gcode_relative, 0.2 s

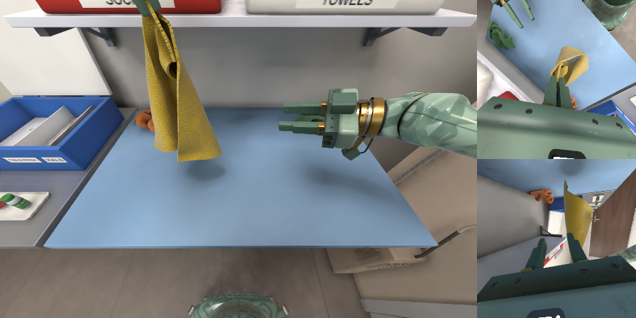R 494 -104 1025, 36 90 -24, -93 32 -21, 40. L 483 115 1205, 15 -25 -96, -46 84 -29, 4. Base. Head 0 50. Camera 206 0 1229, 64 0 -77, 0 -100 0

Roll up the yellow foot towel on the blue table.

T2 G91 G1 X-0.8 Y-1.6 Z0.4 A-1.2 B1.6 C5.5 S0.0
